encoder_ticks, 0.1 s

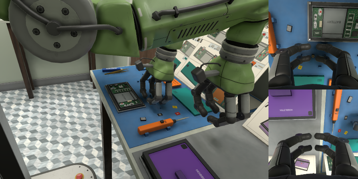R joints 10 -17 51 70 132 131 32, 455 -266 85, 0 0 -100, 0 100 0, 6, tips 18 -11 131, 18 11 131, -18 11 130, -18 -11 131. L joints -36 12 16 65 142 125 83, 404 -70 12, -17 0 -98, 0 100 0, 11, tips 19 14 130, 18 -14 130, -18 -14 131, -18 14 130. Torso joints 815. Base. Camera 147 -485 350, 36 77 -53, 92 -38 6
2165,1856,2625,2845,3555,3537,2415,6,18,-11,131,18,11,131,-18,11,130,-18,-11,131,1637,2186,2228,2783,3664,3472,2990,11,19,14,130,18,-14,130,-18,-14,131,-18,14,130,815,0,0,2048

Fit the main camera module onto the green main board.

2165,1856,2625,2845,3555,3536,2415,6,18,-11,131,18,11,131,-18,11,131,-18,-11,130,1636,2188,2224,2781,3668,3466,2994,11,19,14,130,18,-14,130,-18,-14,130,-18,14,130,815,0,0,2048
